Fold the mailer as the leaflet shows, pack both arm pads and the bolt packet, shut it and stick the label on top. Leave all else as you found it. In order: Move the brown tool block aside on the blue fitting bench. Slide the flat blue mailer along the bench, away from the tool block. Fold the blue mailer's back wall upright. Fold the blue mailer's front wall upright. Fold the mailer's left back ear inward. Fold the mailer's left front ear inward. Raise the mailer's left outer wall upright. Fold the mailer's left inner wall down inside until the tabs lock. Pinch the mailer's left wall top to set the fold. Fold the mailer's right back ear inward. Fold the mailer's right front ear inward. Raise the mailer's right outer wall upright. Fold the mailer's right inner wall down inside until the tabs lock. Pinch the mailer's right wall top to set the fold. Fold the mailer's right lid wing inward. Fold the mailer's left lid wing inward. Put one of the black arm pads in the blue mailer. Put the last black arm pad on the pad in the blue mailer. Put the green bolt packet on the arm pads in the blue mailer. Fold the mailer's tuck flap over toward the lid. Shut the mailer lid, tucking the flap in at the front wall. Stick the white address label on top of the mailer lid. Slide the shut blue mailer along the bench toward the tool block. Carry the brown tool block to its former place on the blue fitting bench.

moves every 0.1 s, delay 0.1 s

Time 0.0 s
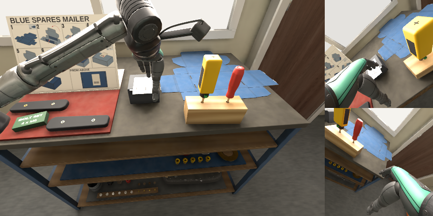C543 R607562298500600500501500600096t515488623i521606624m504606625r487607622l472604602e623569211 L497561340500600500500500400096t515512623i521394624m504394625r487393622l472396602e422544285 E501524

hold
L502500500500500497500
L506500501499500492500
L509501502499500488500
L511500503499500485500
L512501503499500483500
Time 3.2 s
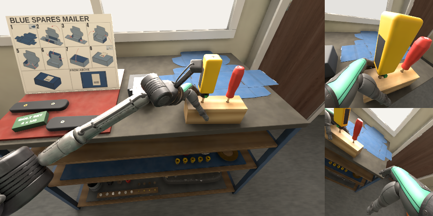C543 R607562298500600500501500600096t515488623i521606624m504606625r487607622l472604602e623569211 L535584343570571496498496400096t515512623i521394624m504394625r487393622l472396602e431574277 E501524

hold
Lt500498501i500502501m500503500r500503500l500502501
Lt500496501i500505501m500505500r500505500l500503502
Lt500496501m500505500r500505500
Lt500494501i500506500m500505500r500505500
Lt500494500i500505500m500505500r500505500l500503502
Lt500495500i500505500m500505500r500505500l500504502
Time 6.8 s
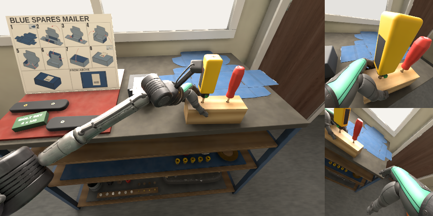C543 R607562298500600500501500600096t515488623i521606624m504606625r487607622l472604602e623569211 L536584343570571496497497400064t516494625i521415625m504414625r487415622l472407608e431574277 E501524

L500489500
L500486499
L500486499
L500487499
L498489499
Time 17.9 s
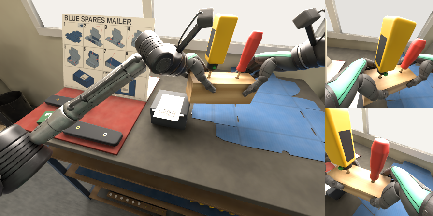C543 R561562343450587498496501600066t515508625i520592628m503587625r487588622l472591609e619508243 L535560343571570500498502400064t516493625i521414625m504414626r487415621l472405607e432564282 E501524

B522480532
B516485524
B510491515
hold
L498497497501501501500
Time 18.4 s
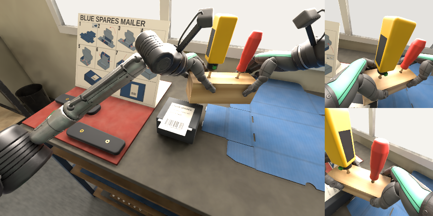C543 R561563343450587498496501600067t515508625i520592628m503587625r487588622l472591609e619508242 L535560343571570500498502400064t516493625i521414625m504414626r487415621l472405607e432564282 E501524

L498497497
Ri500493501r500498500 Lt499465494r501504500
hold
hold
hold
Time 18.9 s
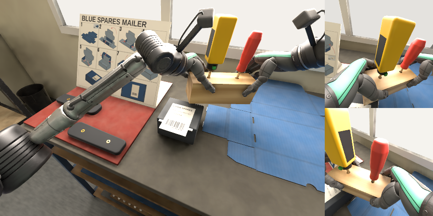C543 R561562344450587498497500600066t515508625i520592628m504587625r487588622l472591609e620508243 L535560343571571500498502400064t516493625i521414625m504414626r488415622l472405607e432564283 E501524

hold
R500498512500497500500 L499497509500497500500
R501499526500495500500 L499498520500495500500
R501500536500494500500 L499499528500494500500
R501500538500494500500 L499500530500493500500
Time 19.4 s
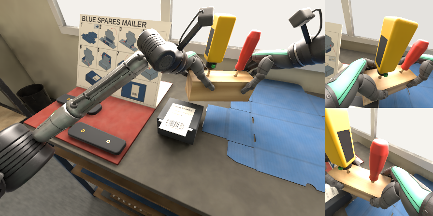C543 R561563349451587496492501600066t516508625i521592628m504587625r487588622l472591609e618509248 L535560347571571502502502400064t515493625i521414625m504414626r488415622l472405607e434563284 E501524

R501499539500493500500 L499498530501493500500
R501499538501493500500 L499498529501493500500
R500500538501494500500t502533494m501485498r500497500 L499500529501493500500
R500504536500495500500e470524537 L499504527501493500500
R500512529500496500500e473525530 L499512522501494500500e510497502
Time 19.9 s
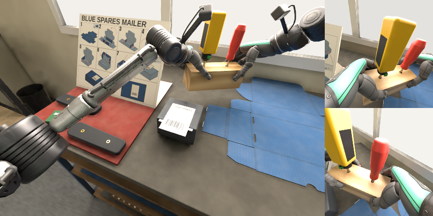C543 R561564368451587489479501598066t516508625i521592628m504587625r487588622l472591609e606516267 L536561363570570510514501401064t515493625i521414625m504414626r488415622l472405607e442560286 E501524

R501521520501497500500 L499520515501496500500e506502499
R500524510 L499524507e502508497
R500526503 L498526501e500512496
R501526500 L498526499e498513496
R501523499 L499524499500500500500e498511496
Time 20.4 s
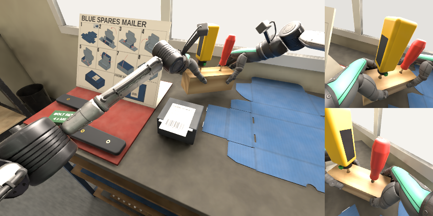C543 R560575377452587487474500596066t516508625i521592628m504587625r487588622l472591609e597527277 L536572371569570515520501402064t515493625i521414625m504414626r488415622l472405607e445562285 E501524

R501518499500500499500 L499519498e499509497
R501512499 L498512498e499506497
R500508499t501533495i499494501r500498500 L498508498m500509498e499504497
R500506498500501500500 L498507498e499503498
R501506498 L499505498e499503499
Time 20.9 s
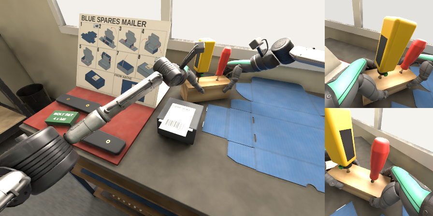C543 R560584377452587487473500596067t516508625i521593628m504587625r487588622l472591609e596531278 L536582371569570515520501402064t515493625i521414625m504414626r488415622l472404607e445567283 E501524

Le499501500
Rt500533494 L500499499500500501500
hold
hold
R501501499t499525497i500495501m500489499 L501499500t501474497i500515499m500507499r500503500l501500500
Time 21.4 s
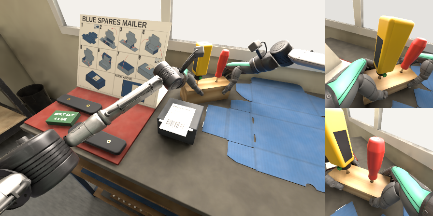C543 R560585378452587487474499597067t516508625i521593628m505587625r487588622l472591609e596532278 L536584371569570516521502402064t514493625i521414625m504414625r488415622l472404607e445568283 E501524

R501499499t500509500i500498500m500496500r500499500 L501498500t500491500i500505500m500502500r500501500
R501498499t500499500i500499500m500501500r500501500 Lt500501500i500499500m500499500r500499500l500499500
Rt500499500i499500500r500502500l500501499 Lt500501500i500498500m500498500r500498500
R500499498t501500500i500502500m500503500r500503500l500502499 Lt501501500i500498500m500498500r500498500l500498499
Rt501500500i500503499m500503500r500503500l500504499 Lt501501500i500497500m500497500r500497500l500497499
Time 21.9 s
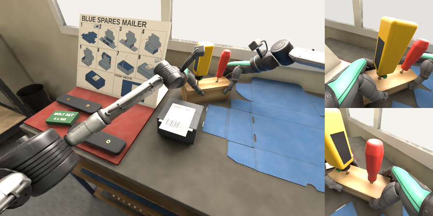C543 R560585377452587487474500597071t516504625i521593628m505587625r487588622l472591609e597532278 L536583371569571516520502402068t514496625i521413625m504413625r488414622l472404607e445567283 E501524

Rt500495500i500504499m500507500r500507500l500507498 Lt501505500i500495500m500494500r500494500l500496498
Rt499485499i500508498m500512500r500510500l499510496 Lt501510499i500490500m500490500r500489500l500491495
Rt499482498i500512497m499515500r500512500l499511495 Lt500512499i500486500m500486500r500486500l500493496
Rt499489498 Lt500512498i500488499m500487500r500487500
Ri500504499r500506500 Lt500507499l500499500
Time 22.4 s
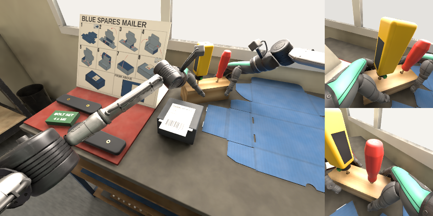C543 R560585377452587487474501597095t516491624i521602626m505601626r487600622l472599605e597532278 L536583371569571516520502402089t515506624i521401625m504401626r488401622l472396602e445567283 E501524

R501498500 L499499499
R505493500501500498500r500502500l500502499 L498495498499496503500
R509488501502500496500t500501500 L497492497497491507500
R512484501502500495500 L497487496496488510500
R514484501501500495500 L495487495495486511500
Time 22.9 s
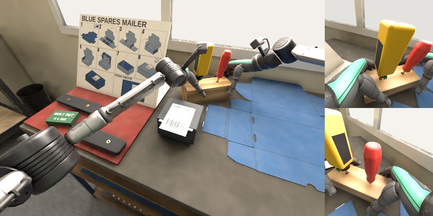C543 R562583377455588488474500597096t515487623i521605624m504606626r487607622l472604603e597530277 L535582371565574518526501403096t515513623i521394624m504393626r488394622l472397603e446566284 E501524

R518483499501501495500 L495486495495486511500
R521483495501503495500 L494487495494486511500
R525482490501504496500 L494485491495489512500
R526483484501505496500 L493483484495493513500
R521485474501506496500 L491484478497502512500e495488504
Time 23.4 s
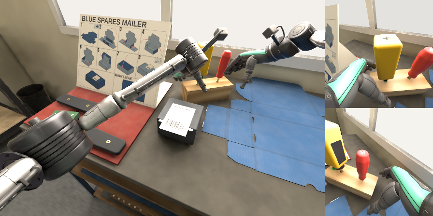C543 R572575376462592491478500597096t515488623i521605624m504606626r487607622l472604602e601524273 L531576368544587524548499412096t515513623i521394624m504393625r488394622l472397603e454557287 E501524

R515488464501507495500 L489485473498510510500e481494504
R508491457500507494500 L488487470498515508500e476498502
R503492454500506494500 L489486470497516508500e478499501
R500493453500506494500 L492487471498517507500e480498500
R501495452500506494500 L495489473498518506500
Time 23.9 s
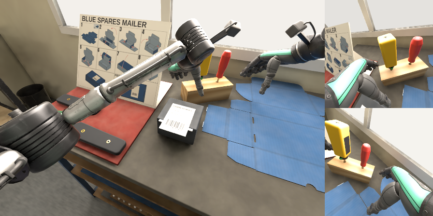C543 R580569358470595497490500599096t515488623i521605624m504606626r487607622l472604602e616514254 L526568354531594514534503406096t515513623i521394624m504393625r488394622l472397603e447554288 E501524

R501494453499506494500 L498490476498519505500
R502494453499506494500 L499492477498519505500
R502494454499506494500 L500492477498519504500
R502495455499506494500 L500492478498518504500
R501496463499505494500 L500493480498516503500
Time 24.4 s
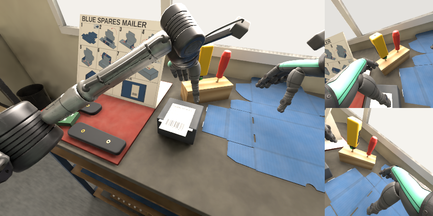C543 R582567334480598501502499600096t515488623i521605624m504606626r487607622l472604602e626516232 L524564341524597503502502400096t515513623i521394624m504393625r488394622l472397603e440554288 E501524

R501496473499503495500 L500494484499514503500
R502498485 L500496491
hold
hold
hold
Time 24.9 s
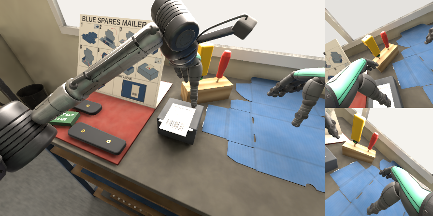C543 R583566322486599502507499600096t515488623i521605624m504606626r487607622l472604602e630530223 L524562334520598497483501402096t515513623i521394624m504393625r488394622l472397603e437554287 E501524

R500499500
hold
L500500500
hold
hold
L500500500500501500500
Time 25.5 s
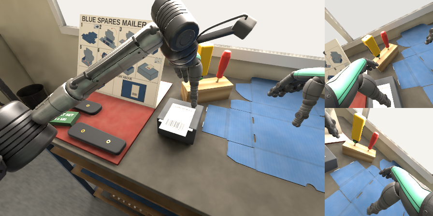C543 R583565322486599501507500600096t515488623i521605624m504606626r487607622l472604602e630529224 L524562334520598497483501401096t515513623i521394624m504393625r488394622l472397603e437554287 E501524

hold
L500500500
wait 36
B499497498
B497490493
B494480487
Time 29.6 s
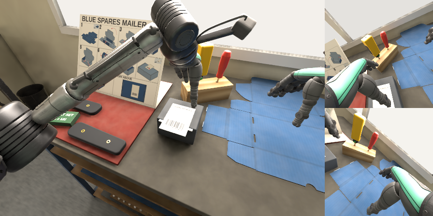C543 R583565322486599501507500600096t515488623i521605624m504606626r487607622l472604602e631529223 L524562334521598497482500402096t515513623i521394624m504393625r488394622l472397603e438554287 E501524

B491470480
B489461475
B487455470
B485450468
B484449466
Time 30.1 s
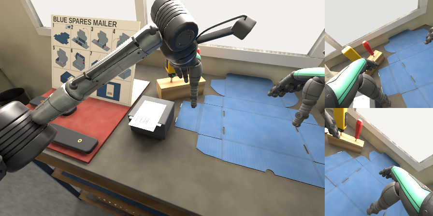C543 R583565322486599501507500600096t515488623i521605624m504606626r487607622l472604602e630529224 L524562334521598497482500402096t515513623i521394624m504393625r488394622l472397603e437554287 E501524

B485449466
B485452467
B487455471
B489462475
B492470480
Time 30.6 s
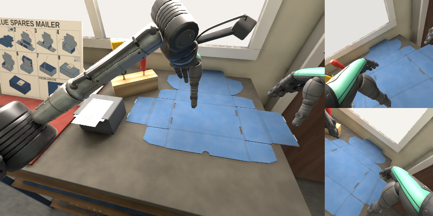C543 R583566322486599501507500600096t515488623i521605624m504606626r487607622l472604602e630529224 L524562334520598497482500402096t515513623i521394624m504393625r488394622l472397603e437554287 E501524

B494481487
B497491494
hold
hold
hold
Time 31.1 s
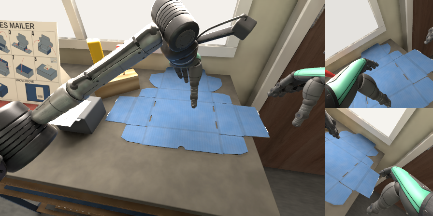C543 R583565323486599501507500600096t515488623i521605624m504606626r487607622l472604602e630529224 L524562334520598497482501402096t515513623i521394624m504393625r488394622l472397603e437554288 E501524

hold
hold
hold
hold
hold
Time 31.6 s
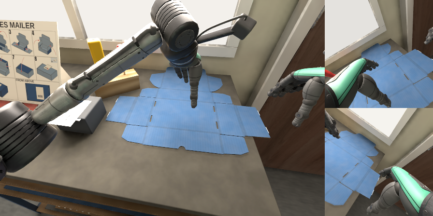C543 R583565322486599501507500600096t515488623i521605624m504606626r487607622l472604602e630529224 L524562334520598497482501402096t515513623i521394624m504393625r488394622l472397603e437554287 E501524

hold
R500497499 L500500500
R500494499e499491498 L500501500e499497497
R500491499e499482497 Le498495495
R500488499e498475497 Le498492493
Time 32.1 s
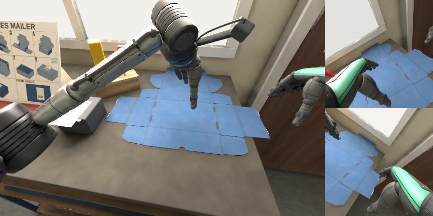C543 R583565323486599501507500600096t515488623i521605624m504606626r487607622l472604602e630529224 L524563335520598497482500402096t515513623i521394624m504393625r488394622l472397603e437555288 E501524

R500487499e498472497 L499502499e497491492
R500484500e497467496 Le497488491
R500482499501500500500e496463496 Le497487489
R500481499e496462496 Le498486488
R500480499e495460497 Le498484488
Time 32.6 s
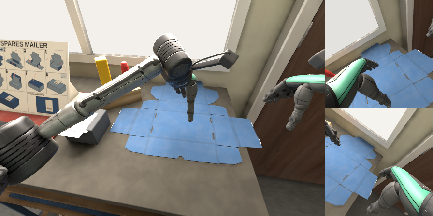C540 R583568328486599502507499600096t515488623i521605624m504606626r487607622l472604602e629525228 L524574340520598497482500402096t515513623i521394624m504393625r488394622l472397603e436560289 E501524

R500480499e495461498 Le498484488
R500478500e495463499 Le498483488
R500477500e495463499 Le499482488
R500478500e495464499 Le499482488
R501479500e495466500 Le500483489
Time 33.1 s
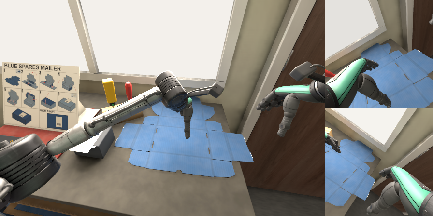C536 R583571336486599502507499600096t515488623i521605624m504606626r487607622l472604602e627520234 L524590348520598497482500402096t515513623i521394624m504393625r488394622l472397603e435566290 E501524

R500480500e496469500 L500500499e500483489
R500481500e496470500 Le501483490
R500482500500500500500e496473500 Le501484491
R500485499e497477501 Le501487492
R500487500e497482501 L500499500e501489494
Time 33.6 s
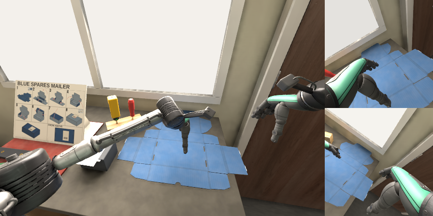C532 R583575342486599502506499600096t515488623i521605624m504606626r487607622l472604602e624517240 L524603354520598497482500402096t515513623i521394624m504393625r488394622l472397603e436571291 E501524

R500489500e498485501 Le501491495
R501492500e499491500
R500494500500500500500e499493501 L500498500
R500497500
hold
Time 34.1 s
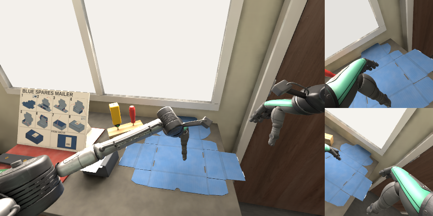C531 R583577344486599501506500600096t515488623i521605624m504606626r487607622l472604602e623515243 L524609356520598497482500402096t515513623i521394624m504393625r488394622l472397603e436572291 E501524

hold
R500499500
hold
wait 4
E504510
E513533
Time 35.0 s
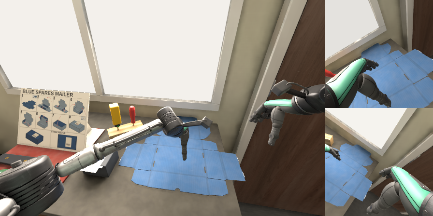C531 R583577345486599501506500600096t515488623i521605624m504606626r487607622l472604602e623515243 L524609356520598497482500402096t515513623i521394624m504393625r488394622l472397603e436572291 E501524

E524558
E529570
E524558
hold
hold
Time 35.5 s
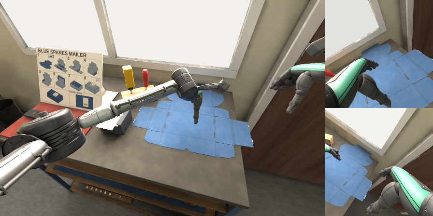C545 R595571337486599503517500599096t515488623i521605624m504606626r487607622l472604602e624510232 L538603355520598495472500404096t515513623i521394624m504393625r488394622l472397603e443567299 E507538

hold
hold
hold
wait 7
L487503506500498501500
L474506513500496503500
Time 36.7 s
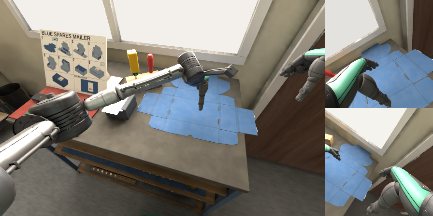C548 R597570335486599503519500598096t515488623i521605624m504606626r487607622l472604602e624509229 L541602355520598494470500405096t515513623i521394624m504393625r488394622l472397603e445566301 E508541

L461508520499494505500
L456509523499493506500
L453510524499493506500
L453511524499493506500e480495499
L453511524499492506500
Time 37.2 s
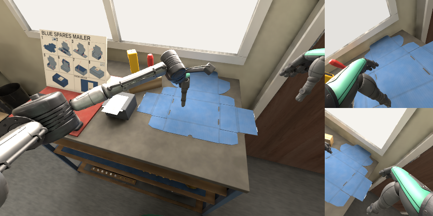C548 R597570335486599503519500598096t515488623i521605624m504606626r487607622l472604602e625509229 L522606364512599495480497402096t515513623i521394624m504393625r488394622l472397603e436566300 E508541

L454510524500492506500
L455511525500493506500
L458514525499494506500
L467520527499495505500
L480526527500496503500
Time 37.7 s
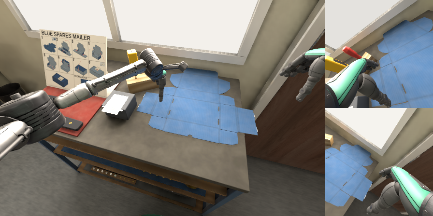C548 R597570335486599503519500598096t515488623i521605624m504606626r487607622l472604602e625509229 L498613377503600494493494400096t515513623i521394624m504393625r488394622l472397603e429564299 E508541

L492527524
L501524519501499501500
L504514511
L503505503
hold
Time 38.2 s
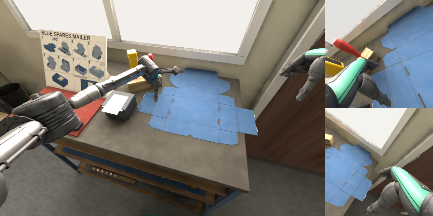C548 R597570335486599503519500598096t515488623i521605624m504606626r487607622l472604602e624509229 L493624388500600494497494400096t515513623i521394624m504393625r488394622l472397603e438565300 E508541

hold
hold
hold
R503499500500501500500
R509499499500502500500 L500500500
R518498498501504499500
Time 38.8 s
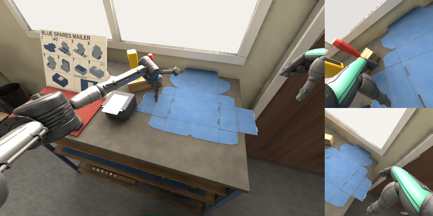C548 R598570335486599503520500598096t515488623i521605624m504606626r487607622l472604602e624509229 L493625388500600494497494400096t515513623i521394624m504393625r488394622l472397603e438566300 E508541

R526498497502505499500e506513489
R533499495502507499500e508520487
R539501494502508499500e509526484
R544505492502510499500
R546510490502511499500
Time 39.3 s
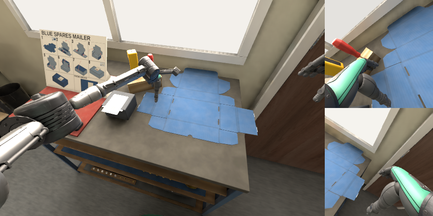C548 R612569334488599507529496595096t515488623i521605624m504606626r487607622l472604602e628517223 L493625388500600494497494400096t515513623i521394624m504393625r488394622l472397603e438566300 E508541

R545514488502512500500
R542521487500512501500
R537529488499511502500
R529536490498511503500e496553497
R519541494497510504500e492557503
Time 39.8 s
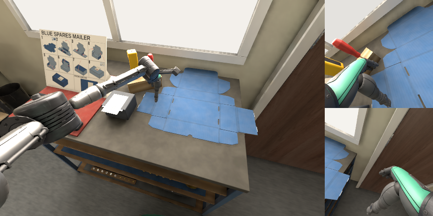C548 R635578328488599511548496587096t515488623i521605624m504606626r487607622l472604602e630539216 L493624388500600494497494400096t515513623i521394624m504393625r488394622l472397603e438566300 E508541

R507544499496508504500e487557511
R496547504495506504500e483556517
R485546511494504504500e478552523
R475544518494503504500e474548529
R466538524495500502500e470543533
